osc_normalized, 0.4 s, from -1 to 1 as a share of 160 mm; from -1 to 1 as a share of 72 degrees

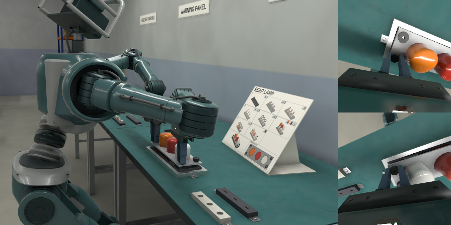R 338 -179 53, 0 0 -100, 11 99 0, 21. L 337 85 53, 0 0 -100, 12 -99 0, 21. Base. Camera -113 -1164 419, 37 91 -19, 93 -37 2

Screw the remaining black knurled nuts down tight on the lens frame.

[0.001, -0.002, -0.002, 0.000, 0.000, -0.713, 0.79, -0.006, -0.001, -0.001, 0.000, 0.000, -0.717, 0.79, 0.000, 0.000, 0.000]
